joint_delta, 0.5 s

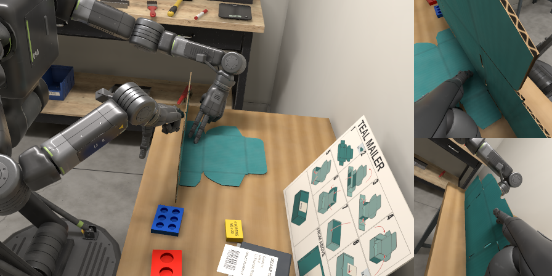R joints 41 53 -38 115 85 -65 -22, 418 -156 991, 7 16 -98, 39 90 18, 96, tips 17 -31 114, 27 145 96, 3 143 112, -10 37 59, -21 38 54. L joints 66 12 -55 37 79 -102 -65, 501 150 870, -38 31 -87, 13 95 28, 96, tips 17 31 114, 27 -143 97, 5 -161 92, -10 -38 59, -21 -37 54. Torso joints 340. Base. Camera 535 -1088 1637, 0 83 -56, 100 5 8

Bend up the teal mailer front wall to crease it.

R283661520712410670573500t500500501i501501498m504520476r500500500l501500500 L502494487492483503517500t500501500i500500500m486508510r500501500l501500500 B500500500
